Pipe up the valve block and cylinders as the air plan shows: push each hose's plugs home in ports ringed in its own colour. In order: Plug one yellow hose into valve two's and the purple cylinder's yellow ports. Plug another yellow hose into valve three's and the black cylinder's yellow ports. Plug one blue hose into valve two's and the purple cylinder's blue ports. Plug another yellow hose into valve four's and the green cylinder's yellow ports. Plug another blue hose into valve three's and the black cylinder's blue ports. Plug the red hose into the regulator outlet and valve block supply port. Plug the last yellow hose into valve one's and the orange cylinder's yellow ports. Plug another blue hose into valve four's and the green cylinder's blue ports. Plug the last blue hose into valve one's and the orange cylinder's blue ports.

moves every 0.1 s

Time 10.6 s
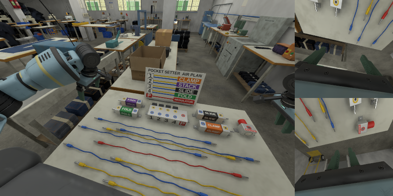C541 R631587300536593490525500597028e635552234 L423587354464593509475500403110e388552297 E515541

hold
hold
hold
hold
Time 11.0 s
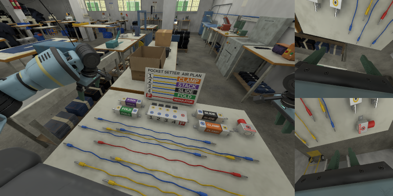C541 R631587301536593491525500597028e635552234 L423587354464593510475500403110e387552297 E515541

hold
hold
hold
E491507
E470522
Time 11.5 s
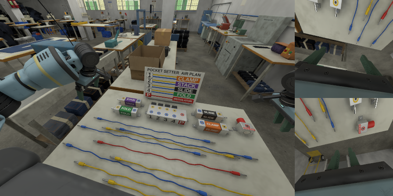C542 R629586303536593491523500597028e635551237 L421587352464593509477500403110e386551295 E513542

E448538
E442543
E456533
hold
